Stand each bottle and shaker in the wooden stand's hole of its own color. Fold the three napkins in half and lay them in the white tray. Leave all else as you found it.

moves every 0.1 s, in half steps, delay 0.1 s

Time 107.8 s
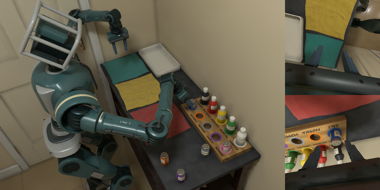C543 R532746493546586520460500592065e491704410 L445713566500600500408500461051e383675607

R512484434502504501500
R519484424500504500506
R520486418499504502500
R520488415499506502500
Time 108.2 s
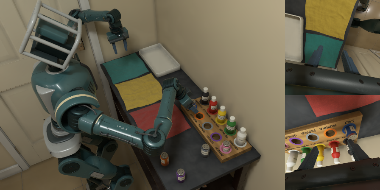C543 R535743480547586519462500593079e488702398 L445713566500600500408500461051e383675607

R518494414500506500500
R518498414500504500500
R515500414500504500500
R513502418500504500500
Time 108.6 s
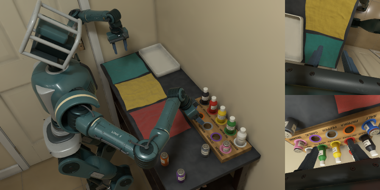C543 R539741459547587517466500594079e481699384 L445713566500600500408500461051e383675607

R514504423500504500500
R513506429
R512506438498504499500
R510506444
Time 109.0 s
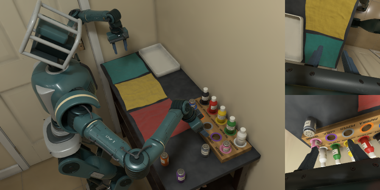C543 R542742442548587516469500595079e473697373 L445713566500600500408500461051e383675607

R507508452500502500500
R505508460
R505510467
R505512474
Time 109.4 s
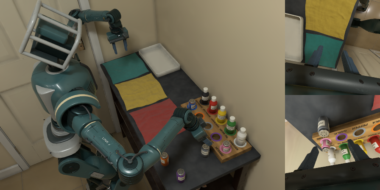C543 R544744432548586515470500595079e468696368 L445713566500600500408500461051e383675607

R502522482499502502500
R502530487500502500495
R501540491
R500548493500500500495
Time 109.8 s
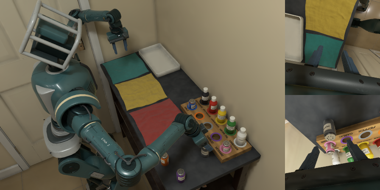C543 R544749429548586515471500596074e467696366 L445713566500600500408500461051e383675607

R501546496
R501542498500500500495
R500534500
R499528502500500500496
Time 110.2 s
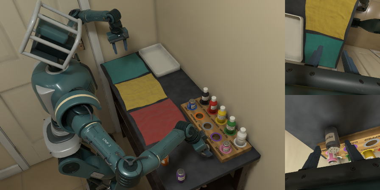C543 R544759428548587515471500596064e467698367 L445713566500600500408500461051e383675607

R499522502
R500514500
R500506500
R500502500
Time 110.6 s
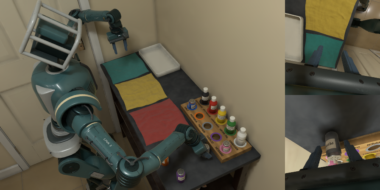C543 R544763428548587515471500596060e467700367 L445713566500600500408500461051e383675607

hold
hold
R500500500500500500495
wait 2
R500500500500500500495
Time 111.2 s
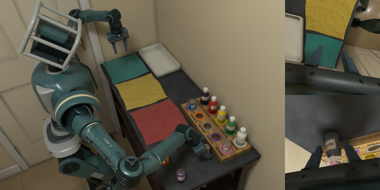C543 R544764428548587515471500596055e467700368 L445713566500600500408500461051e383675607

hold
R500500500500500500495
hold
R500500500500500500495
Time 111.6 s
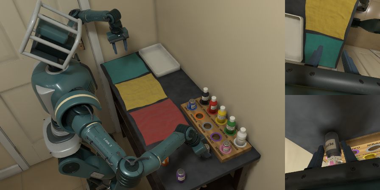C543 R544764428548587515471500596045e467700368 L445713566500600500408500461051e383675607

hold
R500500500500500500495
hold
R500500500500500500495
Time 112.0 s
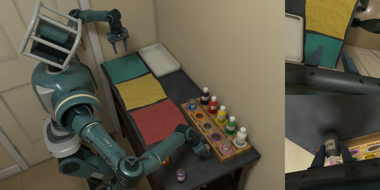C543 R544764428548587515471500596036e467700368 L445713566500600500408500461051e383675607

hold
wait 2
R500500500498500499505
hold
hold
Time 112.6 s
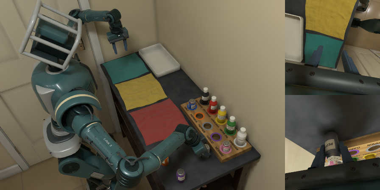C543 R544763428548586515471500596035e467700368 L445713566500600500408500461051e383675607

R500490500
R500478500
R499468502
R499464504
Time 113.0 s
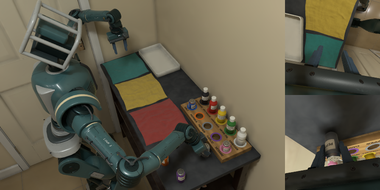C543 R544761428548586514471500596035e467699367 L445713566500600500408500461051e383675607

R500466507
R500468514
R502470525
R505470537502498501500e521494519
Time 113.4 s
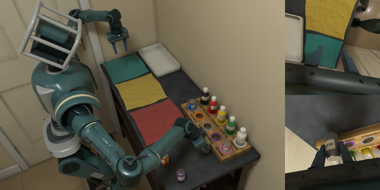C543 R544755429548586514471500596035e467698367 L445713566500600500408500461051e383675607

R506472545
R508478550500498500500
R508488550
R510494550
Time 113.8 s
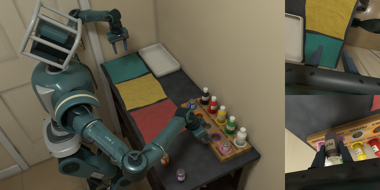C543 R545748439547587515469500595035e472698372 L445713566500600500408500461051e383675607

R515498553500498500500
R518502557
R516504556
R516506549501498498500
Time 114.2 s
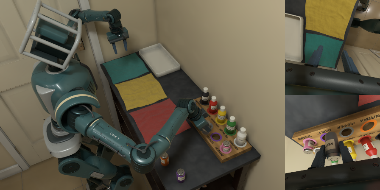C543 R548747451547587516468500595035e479700381 L445713566500600500408500461051e383675607

R514506540
R512506537
R510506528
R507508522
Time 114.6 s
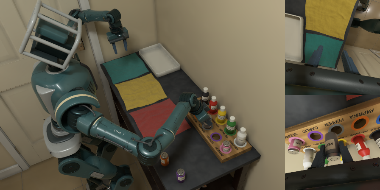C543 R552749461547586516467500595035e484702389 L445713566500600500408500461051e383675607

R505512515
R502518511
R502518508
R501514506
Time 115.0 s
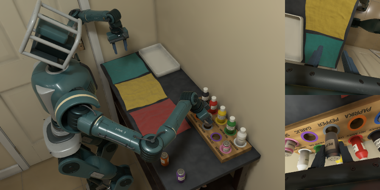C543 R553751464548586516468500595035e485703393 L445713566500600500408500461051e383675607

hold
R500502500
hold
hold
R498504499
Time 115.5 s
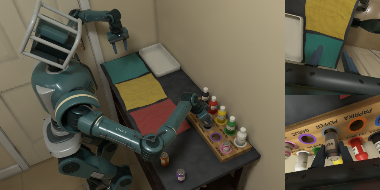C543 R553753465548586517467500595035e485704394 L445713566500600500408500461051e383675607

R498506499
R499508497
R501510498
R500512500
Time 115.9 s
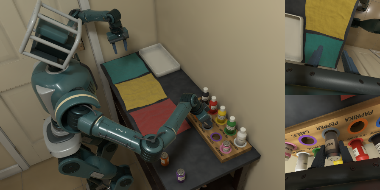C543 R553755465548586517467500595035e485705394 L445713566500600500408500461051e383675607

R499512502
R500514500
R500516500
R500516500
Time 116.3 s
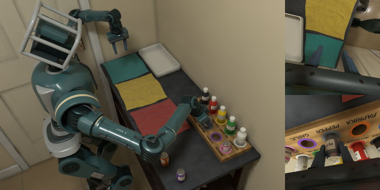C543 R553758465548586516468500595035e485706394 L445713566500600500408500461051e383675607

R499516502
R499514502
R500510500
hold
